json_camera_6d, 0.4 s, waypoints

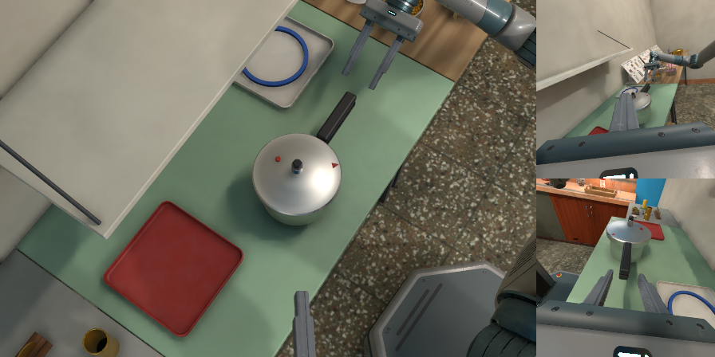R 204 -226 1485, -45 86 22, -83 -50 23, 56. L 56 203 1115, -3 -86 51, 99 4 13, 0. Base. Camera 2251, -3 -38 -92
{"right": {"position": [0.204, -0.226, 1.485], "rotation": [-0.314, 0.080, -0.946, -0.834, -0.500, 0.234], "gripper": 0.056}, "left": {"position": [0.056, 0.203, 1.115], "rotation": [0.129, -0.507, -0.852, 0.991, 0.039, 0.126], "gripper": 0.000}, "base": [0.000, 0.000, 0.000]}

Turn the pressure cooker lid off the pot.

{"right": {"position": [0.201, -0.208, 1.506], "rotation": [-0.315, 0.088, -0.945, -0.835, -0.500, 0.232], "gripper": 0.056}, "left": {"position": [0.056, 0.204, 1.115], "rotation": [0.133, -0.507, -0.852, 0.991, 0.041, 0.131], "gripper": 0.000}, "base": [0.001, 0.001, -0.001]}
